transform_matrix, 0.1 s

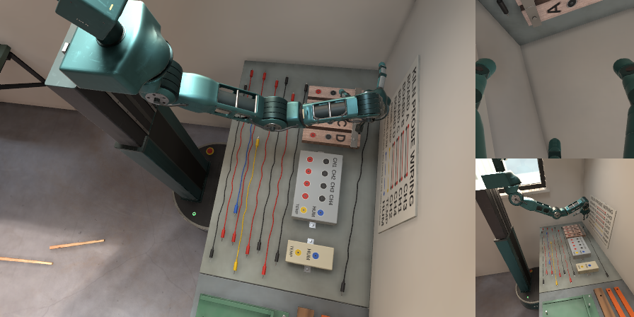R 652 231 241, -9 82 -56, -68 36 64, 148, tips 0 -84 153, 73 42 153, -73 42 153. Base. Camera 482 -411 1247, -20 30 -93, 97 21 -14
matrix: -0.724 -0.684 -0.092 0.652 -0.442 0.357 0.823 0.231 -0.530 0.636 -0.561 0.241; gripper: 0.148; thumb: 0.000 -0.084 0.153; index: 0.073 0.042 0.153; middle: -0.073 0.042 0.153
base: 0.000 0.000 0.000

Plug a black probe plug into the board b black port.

matrix: -0.724 -0.684 -0.092 0.652 -0.443 0.358 0.822 0.231 -0.530 0.636 -0.562 0.220
